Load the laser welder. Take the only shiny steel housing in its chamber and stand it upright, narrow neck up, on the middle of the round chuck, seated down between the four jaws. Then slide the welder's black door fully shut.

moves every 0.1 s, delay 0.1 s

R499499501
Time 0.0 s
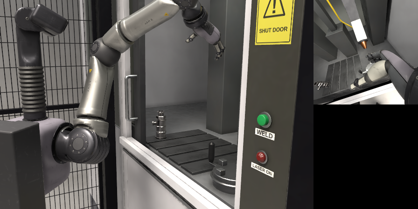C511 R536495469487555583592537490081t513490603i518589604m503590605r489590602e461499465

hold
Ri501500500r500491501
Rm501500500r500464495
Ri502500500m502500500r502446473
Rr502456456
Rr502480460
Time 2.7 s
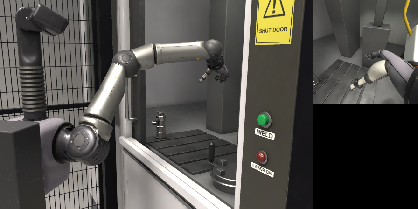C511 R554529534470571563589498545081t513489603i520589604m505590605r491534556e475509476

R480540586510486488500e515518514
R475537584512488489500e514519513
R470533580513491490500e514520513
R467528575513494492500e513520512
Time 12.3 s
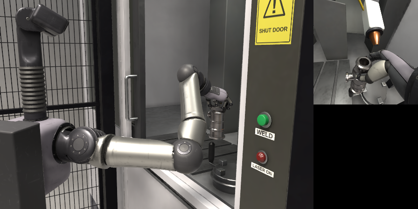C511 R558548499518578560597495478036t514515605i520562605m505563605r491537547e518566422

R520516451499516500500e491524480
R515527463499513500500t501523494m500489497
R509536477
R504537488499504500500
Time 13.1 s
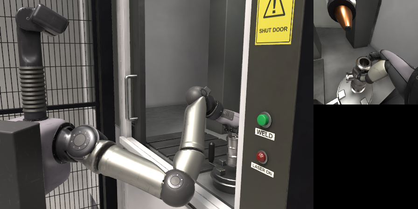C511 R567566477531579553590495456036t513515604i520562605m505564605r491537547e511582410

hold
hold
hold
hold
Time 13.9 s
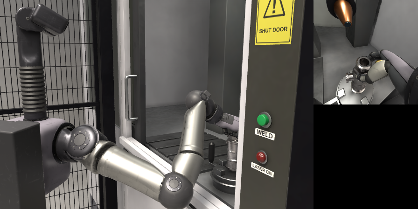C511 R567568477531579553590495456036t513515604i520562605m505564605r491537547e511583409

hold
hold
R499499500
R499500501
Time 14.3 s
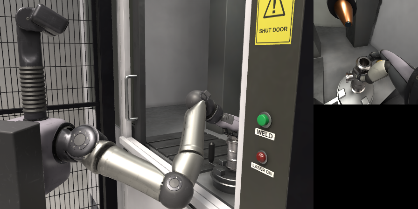C511 R567568478531579553590495456036t513515604i520562605m505564605r491537547e511582410

R499502502499500501500
R499503503
R499504503
R500504503499500500500
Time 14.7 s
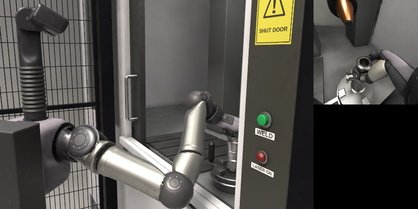C511 R567569478530580553590495456036t513515604i520562605m505564605r491537547e511582410

R500504502
R499504502
R498504501
R498504501
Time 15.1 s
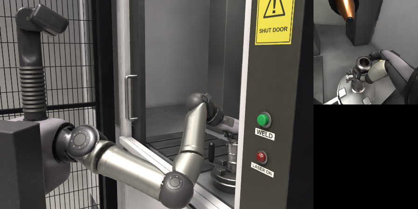C511 R568571479530580552590495456036t513515604i520562605m505564605r491537547e511582410

R498504500
R499503500500500501500
R499498501500500500500
hold
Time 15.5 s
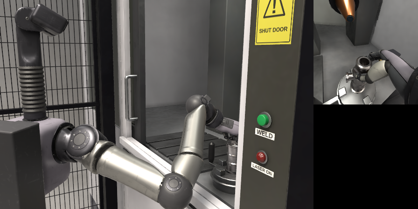C511 R568572479530580552590495456036t514515604i520562605m505564605r491537547e510583409

hold
hold
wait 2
R499499501500500501500t501515497i499492499m500492498
Rt500504500i500498500m500498500
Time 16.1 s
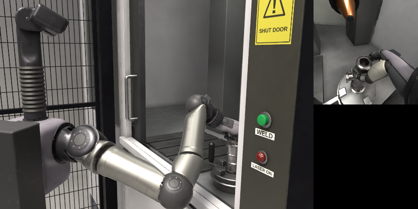C511 R568572479530580552590495456036t513515604i520562605m505564605r491537547e510583409

Rt500499500i500501500m500501500
Rt500498500i500503500m500503500
Rt500497500i500504500m500504500
Rt500495500i500505500m500504500r500500501
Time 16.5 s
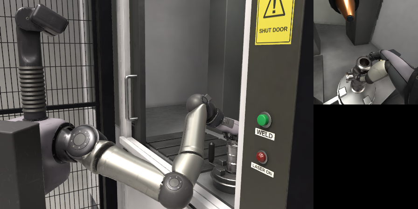C511 R568572479530580552590496456040t513512605i520564605m505566606r491537547e511583409

Rt500497500i500503500m500502500r500499504
Rt500499500r500498506
R498497499t500496500i500505500m500505500r500498506
R496489495500500499500t500493500i500508500m500508500
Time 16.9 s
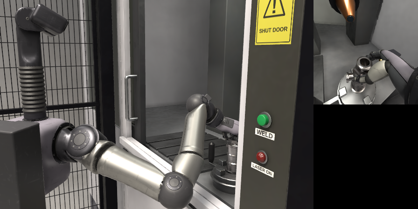C511 R568572479530580552590496456047t513509605i520568605m505569606r491535552e511583409

R493478491r500499502
R488463485500499499500r500500501
R482454485499497498500t500495500i500505500m500505500r500500501
R471452493498492496500t500488499i500510500m500512500
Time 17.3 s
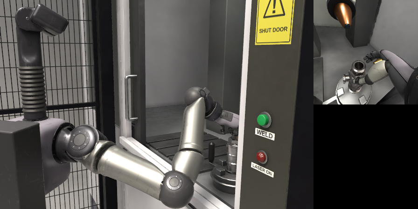C511 R565564476530580552590495456061t513502605i520576606m505577606r491534555e511582410

R462457505497486494500t500488499i500510500m500512500
R457467517496481493500i500506499
R456476524496479492500i500504499
R457482527496478491500
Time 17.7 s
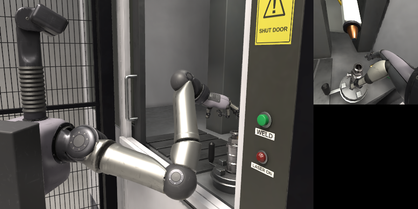C511 R553550477527580554595487472081t513491604i520585606m505589606r491534555e513578412

R457483528496478491500
R457484528496478491500
R457483529496478491500
R457484529496478491500
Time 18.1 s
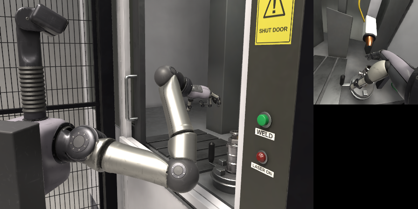C511 R538544487521580557597476499081t513490603i520588605m505589606r491534555e515574415

R457484529496478492500
R457484529496478492500
R457483529496478492500
R457483529496478491500
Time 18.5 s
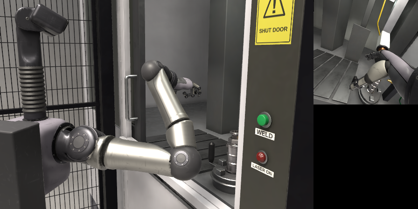C511 R523539497514581557591466525081t513490603i520588605m505589606r491534555e517568418

R457484529496478491500
R457484529496478491500
R457484529496478491500
R457483529496478492500
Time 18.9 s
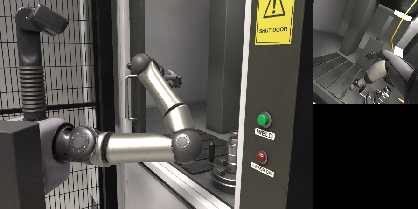C511 R510534506509582556579460547081t513490603i520588605m505589606r491534555e518558423

R457484529496478492500
R457484529497478492500e498474522
R456484529497478491500
R456483529497478491500
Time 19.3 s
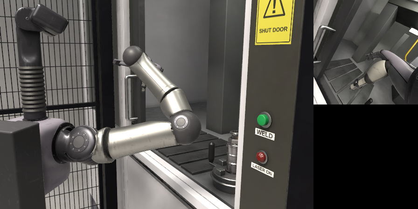C511 R493527517502584553557455569081t513490603i520588605m505589606r491534555e518548430

R457483530496478491500
R457484531496478491500
R459487536496478492500
R461490544497479492500
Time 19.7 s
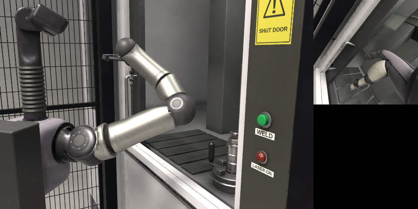C511 R478522527498587549531454583081t513490603i520588605m505589606r491534555e515538439

R466495552497480492500
R475500557498483493500
R483505555498487495500
R491506545499491497500
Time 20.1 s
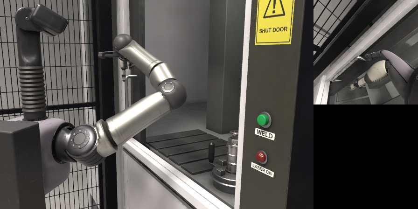C511 R468520542496589545509456589081t513490603i520588605m505589606r491534555e510530452

R495505531500494498500
R497502516
hold
hold
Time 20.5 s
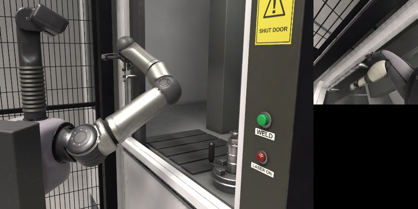C511 R466522555494590543500457590081t513490603i520588605m505589606r491534555e507528461

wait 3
R499500500
hold
hold
R498505505
R498511511
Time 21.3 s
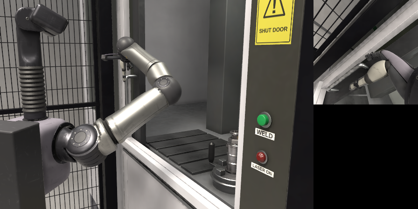C511 R466522555494590544500456590081t513490603i520588605m505589606r491534555e507528461

R497518514
R498521513500501500500
R498522508
R498519503
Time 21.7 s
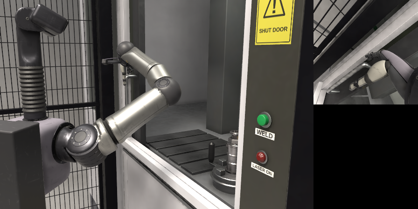C511 R466528559495590544500456590081t513490603i520588605m505589606r491534555e507529463

R499514499
R501509495
R503505491500501500500
R505502485500503500500
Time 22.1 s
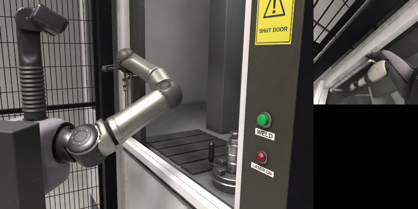C511 R466533560495590544500456590081t513490603i520588605m505589606r491534555e509531462

R508501477501506499500
R512501469502509499500
R518502457502512500500i497496502
R523502448503514500500i496494502m498494501
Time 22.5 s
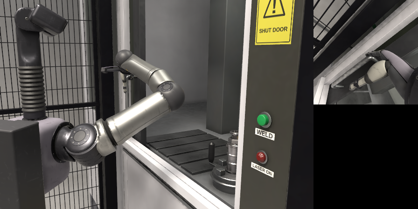C511 R467534555498589545504455589081t513490603i523594602m507595604r491534555e511533457

R526502442503516500500i496493503m498491502
R527503439504518500500i495492503m497489502
R528503439503519500500i496493503m497489503
R527504440503519500500i496493503m497489503
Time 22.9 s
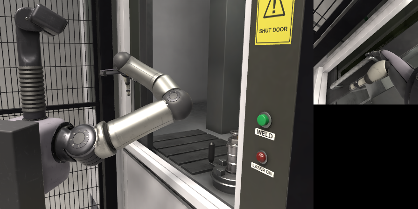C511 R475534538506588548518452586081t513490603i521592603m507595604r491534555e515537444

R527505441502519500500i497493502m497489502
R527505442501519500500m496489502
R527504442500519500500m496489502
R527503441499519500500i498499500m497489502
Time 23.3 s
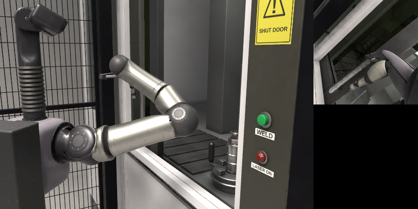C511 R484535518518585549535448578081t513490603i519585606m506592604r491534555e517545432

R527503441499519501500i499503499
R527503442499519501500i500505499m496488503
R527502442499519501500i500506498
R526502444499518501500i501506498
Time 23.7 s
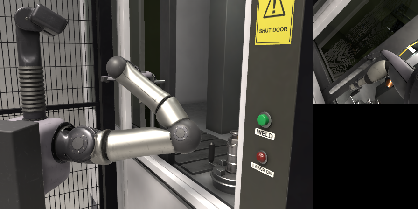C511 R493535499528585545550447569081t513490603i518583606m507592604r491534555e518554424

R522502452499516501500i502504499m495487503
R517502462499513501500
R514502471499510501500m495489502
R511500475500509501500m496494500
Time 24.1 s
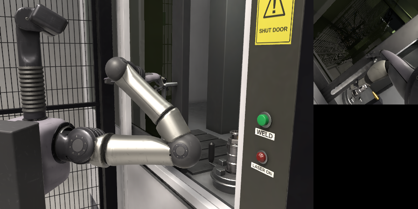C511 R501536482535585538561448560081t513490603i520590604m505585607r491534555e517561420

R511500474499509500500m498498500
R516499464500512500500m498500500
R523499453500516500500m498502500e478512453
R529498444501519500500m496501500e473515452
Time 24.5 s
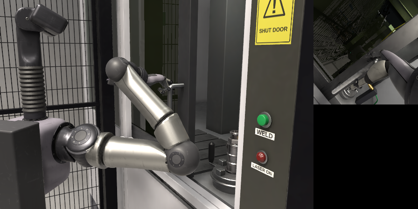C511 R505536474539586533566449555081t513490603i520589604m506583606r491534555e515564413

R532498438501520501500m494502500e473518457
R533499438502520501500m494503499e473519465
R532499440502520501500m493504499e472520467
R531499443502519500500m493505499e468519467
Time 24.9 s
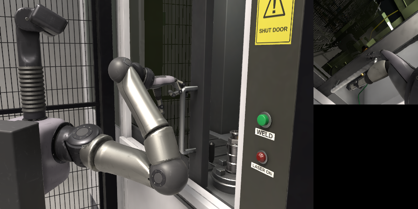C511 R513536459545586525574449543081t513490603i520589604m509584607r491534555e506569398

R530499446501519500500m492506499e466515468
R528499449501518500500m493506498e464510470
R526499453501516500500m493507498e468507476
R523499458501514500500m494508498
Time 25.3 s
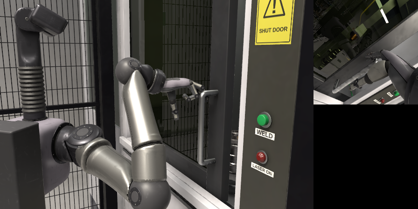C511 R525536438549586514582449524081t513490603i520589604m505585606r491534555e495574387

R520499464501512500500m495508498
R517499470501511499500m496508497
R513499476501509499500
R510499481501507499500m497507498
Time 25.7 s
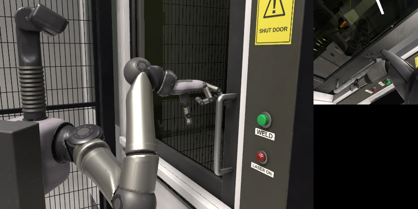C511 R531536426550586508585449514081t513490603i520589604m503588606r491534555e488576383

R508499485501505500500m497507498
R507499488501505500500
R506499490m498506498
R505499491501503499500
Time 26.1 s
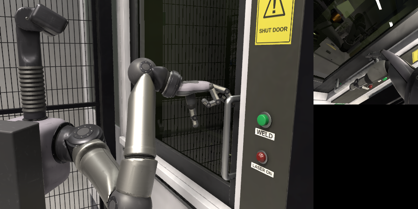C511 R535536419551586503586449507081t513490603i520589604m503590605r491534555e486577382

R505499492501503499500m498506499
R504499494m499505499
R503500495501502500500m498503500
hold
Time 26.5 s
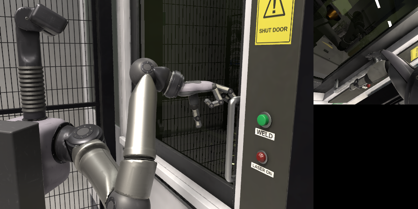C511 R536536417552586502585448505081t513490603i520589604m505592605r491534555e485577381

hold
Rm496503499
hold
Rm495503499
R501499499501502500500m495503499
R497495504501501497500
R491490509501501493500m494503499
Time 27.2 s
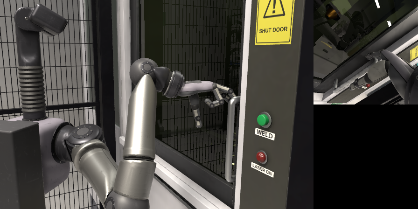C511 R537536417552585501585448505081t513490603i520589604m507590605r491534555e485577381

R483483509501501487500m495502499e509503506
R477478507501502482500e527510521
R474475503501503479500m502498501e539514532
R474475500501503478500m504498501e540511536
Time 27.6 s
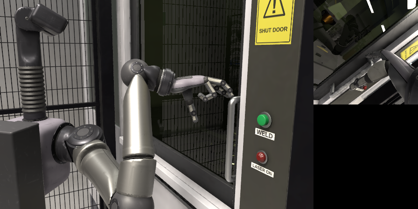C511 R533531418563578501578437503081t513490603i520589604m501592604r491534555e489578383

R475476498501503479500m504498501e533505532
R477478497500502481500e524501525
R481482497500502485500m501499500e517499518
R487488498500502490500e510499511
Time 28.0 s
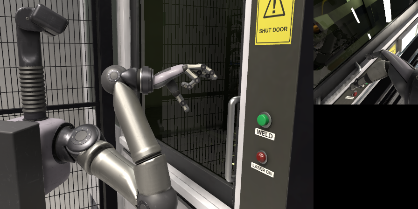C511 R526523418579562500562421500081t513490603i520589604m505591605r491534555e501581395

R493493500
R497497501500501498500
hold
hold
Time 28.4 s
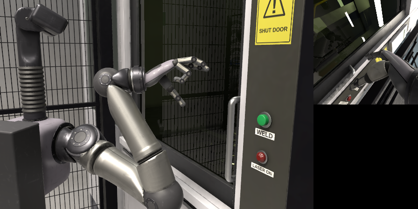C511 R522519417585552499552415499081t513490603i520589604m505590605r491534555e504580398

hold
hold
hold
R500499503
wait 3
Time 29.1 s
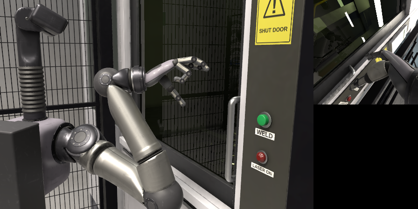C511 R522519417586552498552414499081t513490603i520589604m505590605r491534555e504580398

R499499502
hold
hold
hold
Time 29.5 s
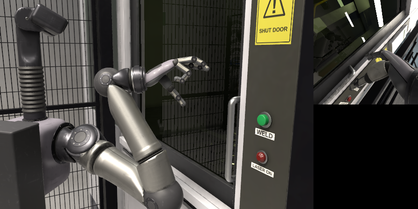C511 R522519417586552498552414499081t513490603i520589604m505590605r491534555e504580398

hold
hold
hold
